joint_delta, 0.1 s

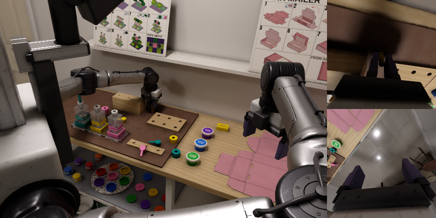R joints 109 36 -93 89 105 -98 54, 560 -187 327, 0 0 -100, 0 -100 0, 94. L joints 72 52 -77 54 77 -75 37, 626 550 52, 12 8 -99, 57 -82 0, 18. Torso joints 340. Base. Camera 70 -513 728, 44 74 -51, 87 -50 1

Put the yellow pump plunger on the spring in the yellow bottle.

L498494501486499505493500 B500500500
